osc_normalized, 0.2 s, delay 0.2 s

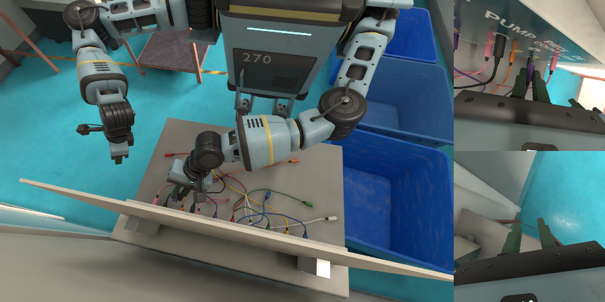R 473 -462 134, 25 -37 -89, -83 -56 0, 30. L 564 -209 162, 42 -45 -79, 0 -87 50, 13. Base. Camera 675 -15 765, -42 -12 -90, -21 98 -3

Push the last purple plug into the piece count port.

[0.000, 0.000, 0.000, 0.000, 0.000, 0.000, 0.45, 0.000, 0.000, 0.000, 0.000, 0.000, 0.000, 1.00, 0.000, 0.000, 0.000]
